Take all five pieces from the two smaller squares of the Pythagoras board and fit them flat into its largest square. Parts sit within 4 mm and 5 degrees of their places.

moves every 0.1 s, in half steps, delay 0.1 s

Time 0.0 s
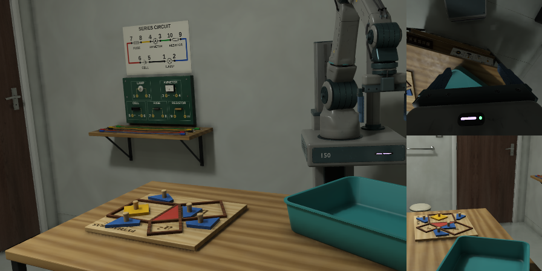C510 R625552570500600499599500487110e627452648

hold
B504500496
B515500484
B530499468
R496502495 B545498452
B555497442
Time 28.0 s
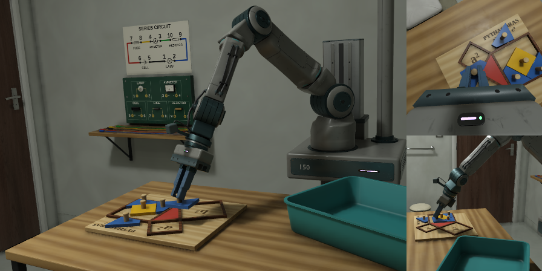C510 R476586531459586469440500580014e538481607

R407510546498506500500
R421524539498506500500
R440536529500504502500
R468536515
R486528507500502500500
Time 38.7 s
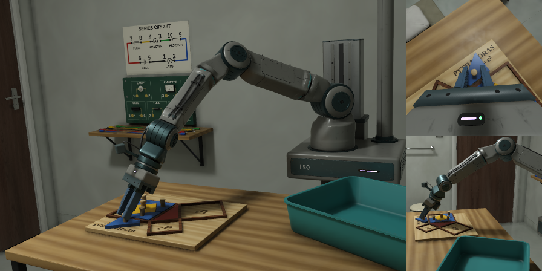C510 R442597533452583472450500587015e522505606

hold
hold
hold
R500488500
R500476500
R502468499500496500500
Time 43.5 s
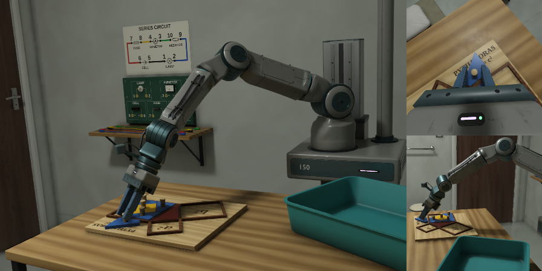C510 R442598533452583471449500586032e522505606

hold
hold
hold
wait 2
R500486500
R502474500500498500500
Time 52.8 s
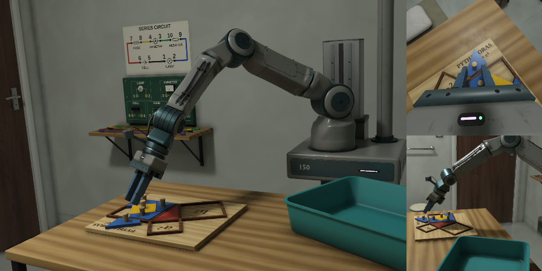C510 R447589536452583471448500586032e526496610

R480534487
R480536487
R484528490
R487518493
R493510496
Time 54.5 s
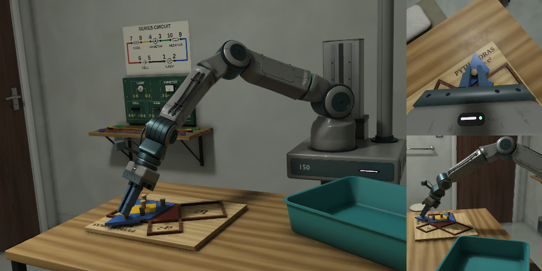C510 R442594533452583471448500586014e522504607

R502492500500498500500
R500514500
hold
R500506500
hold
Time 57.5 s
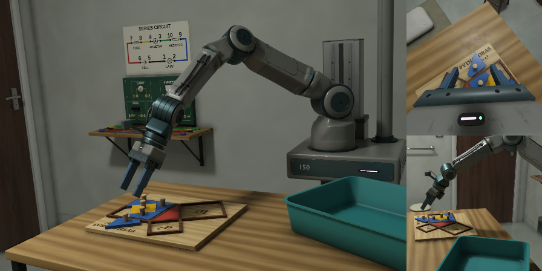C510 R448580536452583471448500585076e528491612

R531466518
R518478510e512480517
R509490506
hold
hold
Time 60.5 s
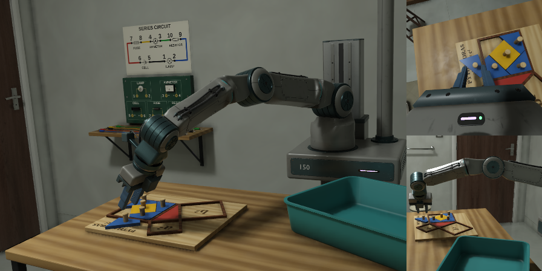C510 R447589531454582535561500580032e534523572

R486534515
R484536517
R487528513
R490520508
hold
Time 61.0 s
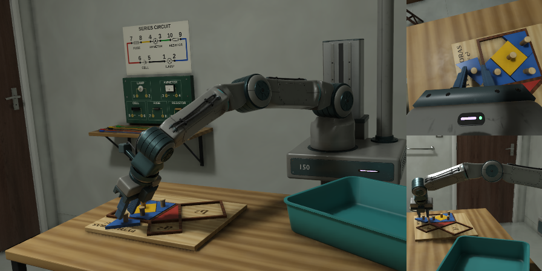C510 R444597535455582535561500580032e532528573

R498502501
hold
R502500500500500500468
hold
R500500500
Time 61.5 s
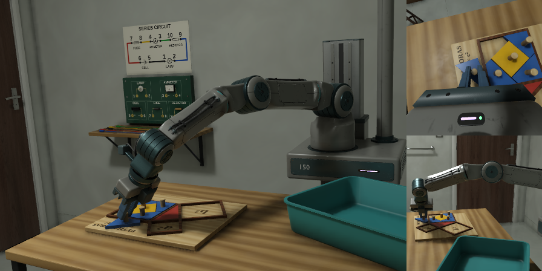C510 R443597535454582535561500580014e532529573

hold
hold
hold
R500486500
R500474500500494500500
R498464501500482500500
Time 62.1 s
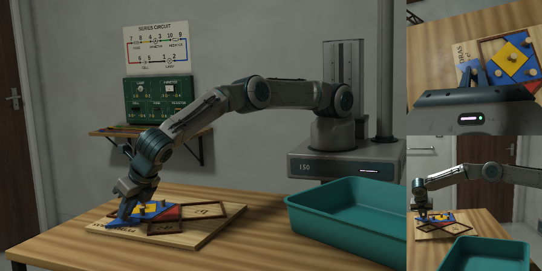C510 R443596535454582535560500580014e532528573

R497464505500470500500e497420538
R493466511500464500500
R494472517498462500500
R493480519498460500500
R493486521500460500500
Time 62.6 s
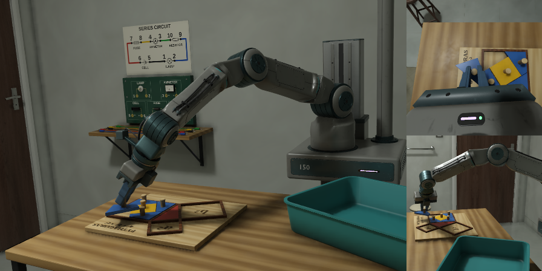C510 R442588537446582520535500594014e532510582

R493490521500462500500
R495492521500462498500
R495494521498462500500
R493496521498462500500
R495498521500462500500
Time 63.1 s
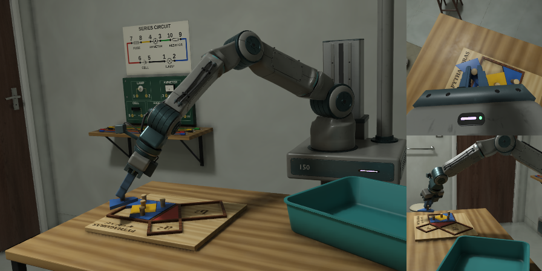C510 R440586543443582500501500600014e531498595

R495500521500462500500
R495502521498462500500
R495502521498462500500
R495502521500460500500
R497506520500460500500
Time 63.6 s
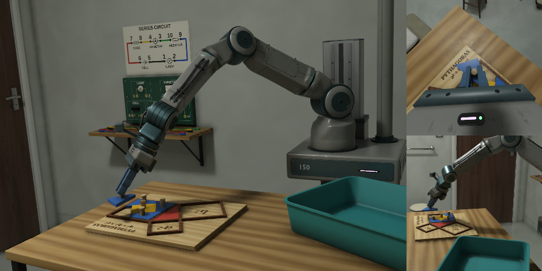C510 R438586548446582481467500594014e527494609

R497510520498462500500
R497514520498462500500
R497520520500460500500
R498526516500462500500
R500528510500470500500
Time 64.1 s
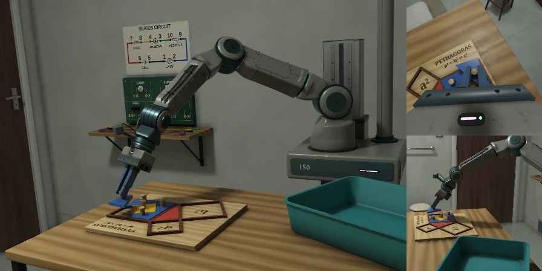C510 R437590554456582464436500577014e521501628

R499524504500480500500e481548539
R500514500500490500500
hold
R502500500
hold
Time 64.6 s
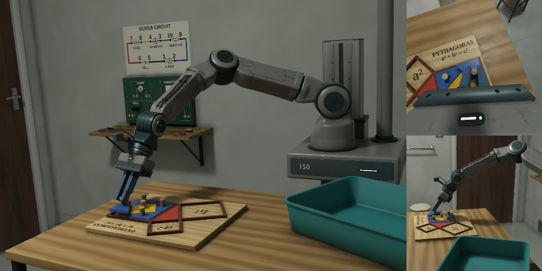C510 R437594555461582459427500569014e517510637

hold
R500502502
R501504502e498510510
R501506502e497516514
R500508502
R500512500
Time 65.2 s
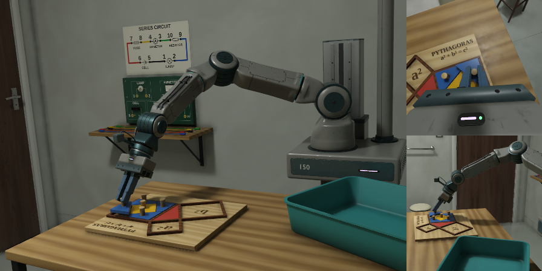C510 R438595555461582459427500569014e516512639

R500516498
R500514500
R500508500
hold
hold
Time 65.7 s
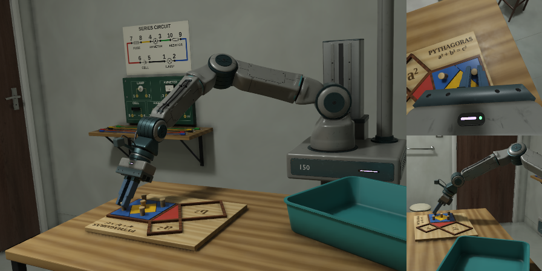C510 R437598555461582459427500569014e516514638

R500502500498500500518
hold
hold
hold
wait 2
R502486500
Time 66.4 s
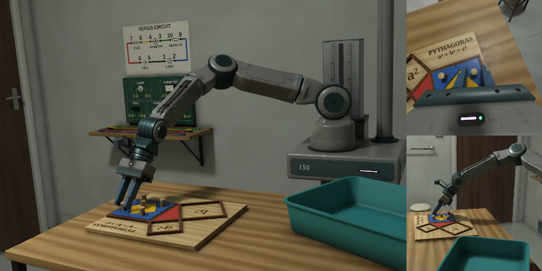C510 R437598555461582458427500569032e515514639

R502468500
R506446508
R515434516502500500540
R526428529500500500540
R538430540500500500540
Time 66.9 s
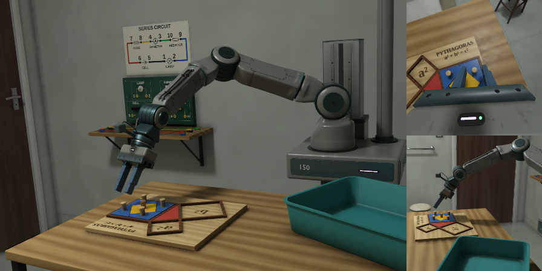C510 R439588557461582458427500569037e518508641

R539440542500500500540
R533452535500498500537
R523468524
R515478516500500498500
R509490506
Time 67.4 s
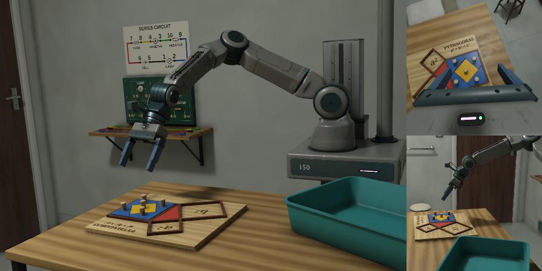C510 R448574566461582458427500568110e526495651

R503496503
hold
hold
hold
hold
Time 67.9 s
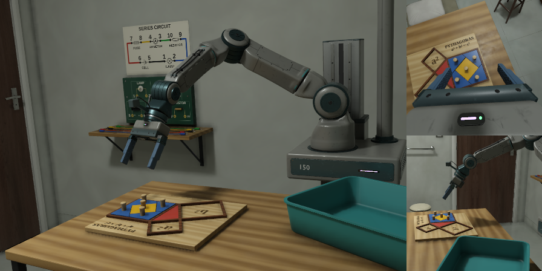C510 R448573567461582458427500568110e527494652

hold
hold
hold
hold
hold
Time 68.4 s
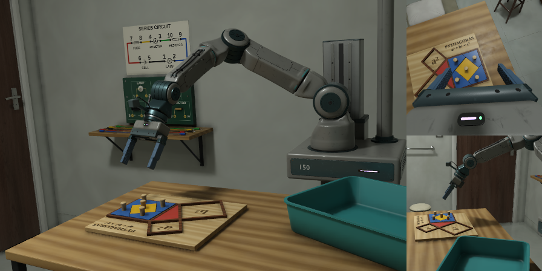C510 R448573567461582458427500568110e527494652

done
